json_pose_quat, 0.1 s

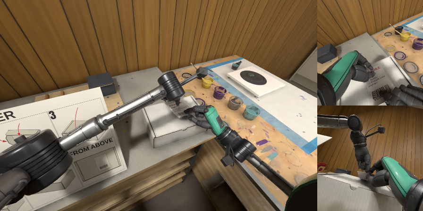R 443 -218 110, 69 63 -36, 46 1 89, 0, tips 17 43 122, 17 53 124, 7 45 63, -10 43 56, -22 42 51. L 516 -197 112, 4 -37 -93, -99 -12 0, 0, tips 15 -37 125, 16 -57 126, 6 -43 74, -10 -40 66, -22 -40 59. Base. Head -13 40. Camera 128 -20 516, 67 -18 -72, -23 -97 2
{"right": {"position": [0.443, -0.218, 0.110], "rotation": [0.145, 0.443, 0.696, 0.546], "gripper": 0.000, "thumb": [0.017, 0.043, 0.122], "index": [0.017, 0.053, 0.124], "middle": [0.007, 0.045, 0.063], "ring": [-0.010, 0.043, 0.056], "little": [-0.022, 0.042, 0.051]}, "left": {"position": [0.516, -0.197, 0.112], "rotation": [0.125, 0.734, -0.652, 0.140], "gripper": 0.000, "thumb": [0.015, -0.037, 0.125], "index": [0.016, -0.057, 0.126], "middle": [0.006, -0.043, 0.074], "ring": [-0.010, -0.040, 0.066], "little": [-0.022, -0.040, 0.059]}, "base": [0.000, 0.000, 0.000], "head": [-0.231, 0.699]}

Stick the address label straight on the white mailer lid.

{"right": {"thumb": [0.020, 0.054, 0.118], "index": [0.019, 0.043, 0.119], "ring": [-0.011, 0.042, 0.056]}, "left": {"position": [0.516, -0.198, 0.103], "rotation": [0.128, 0.736, -0.650, 0.142], "thumb": [0.015, -0.037, 0.124], "index": [0.016, -0.056, 0.125], "middle": [0.006, -0.044, 0.074], "little": [-0.021, -0.040, 0.060]}}
